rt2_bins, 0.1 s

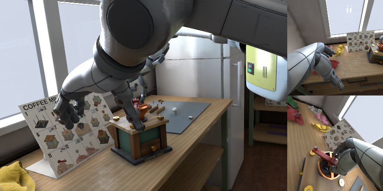R 551 -157 223, 1 4 -100, 100 9 1, 34, tips 14 26 134, 26 75 136, 7 76 136, -11 44 68. L 582 419 342, -9 -50 -86, -94 33 -10, 104, tips 9 10 133, 25 -112 135, 6 -113 135, -11 -113 131. Base. Camera 514 845 473, 0 -97 -23, -100 2 -8

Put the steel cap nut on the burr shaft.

0 128 128 128 128 128 128 174 128 128 128 128 128 128 128 128 128 128 128 128 128 128 128 128 128 128 0 128 128 128 128 128 128 128 128 128 128 128 128 128 128 128
